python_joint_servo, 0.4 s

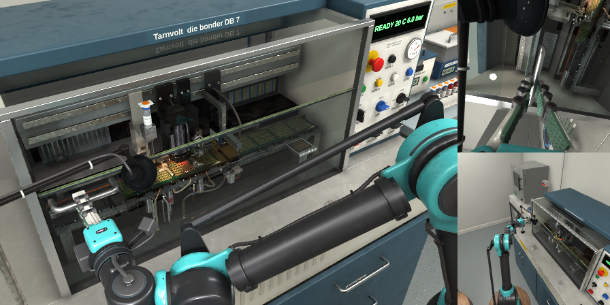R joints -66 23 119 -90 66 0, 718 526 262, 100 0 -1, -1 0 -100, 11. Camera 54 613 802, 69 -44 -57, -54 -84 -1
arm.servo_j([-1.151, 0.397, 2.071, -1.563, 1.152, -0.004])
arm.gripper.move(0.011)

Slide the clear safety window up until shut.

arm.servo_j([-1.150, 0.347, 1.956, -1.574, 1.149, -0.004])
arm.gripper.move(0.000)
